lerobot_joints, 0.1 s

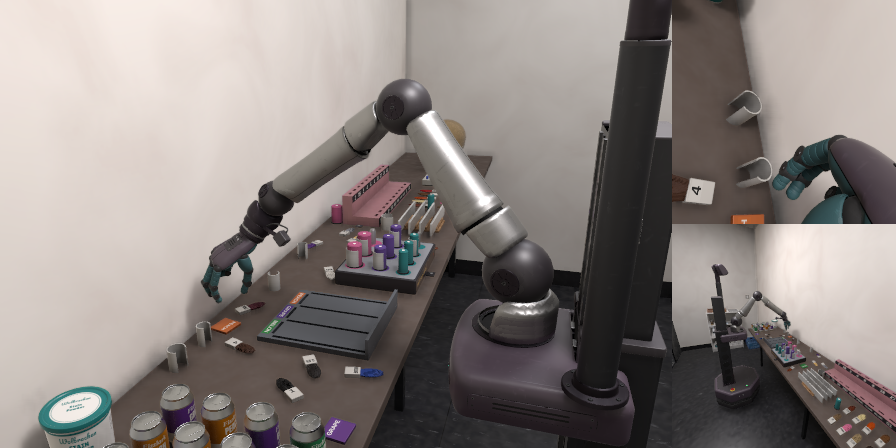R joints 19 41 10 85 39 32 -94, 660 -46 110, 15 -14 -98, 68 73 -1, 46, tips 15 16 124, 24 77 126, 7 77 125, -10 41 66, -21 39 59. Torso joints 561. Base. Camera 55 900 642, 33 -89 -33, -94 -34 -3
{"j1.pos": 19.0, "j2.pos": 40.8, "j3.pos": 9.7, "j4.pos": 84.7, "j5.pos": 38.9, "j6.pos": 32.3, "j7.pos": -93.6, "grip.pos": 48, "thumb_x.pos": 14.9, "thumb_y.pos": 16.4, "thumb_z.pos": 124.5, "index_x.pos": 24.1, "index_y.pos": 77.2, "index_z.pos": 125.8, "middle_x.pos": 6.7, "middle_y.pos": 77.5, "middle_z.pos": 125.4, "ring_x.pos": -10.0, "ring_y.pos": 40.5, "ring_z.pos": 66.0, "little_x.pos": -21.1, "little_y.pos": 39.4, "little_z.pos": 59.4, "t1.pos": 561.0, "forward.pos": 0.0, "left.pos": 0.0, "turn_left.pos": 0.0}

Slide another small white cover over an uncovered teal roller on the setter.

{"j1.pos": 14.5, "j2.pos": 47.3, "j3.pos": 11.0, "j4.pos": 75.8, "j5.pos": 36.0, "j6.pos": 34.4, "j7.pos": -94.7, "grip.pos": 48, "thumb_x.pos": 15.0, "thumb_y.pos": 16.2, "thumb_z.pos": 124.5, "index_x.pos": 24.1, "index_y.pos": 77.3, "index_z.pos": 125.7, "middle_x.pos": 6.6, "middle_y.pos": 77.6, "middle_z.pos": 125.3, "ring_x.pos": -10.1, "ring_y.pos": 40.5, "ring_z.pos": 66.2, "little_x.pos": -20.8, "little_y.pos": 39.4, "little_z.pos": 59.4, "t1.pos": 561.0, "forward.pos": 0.0, "left.pos": -0.2, "turn_left.pos": 0.0}
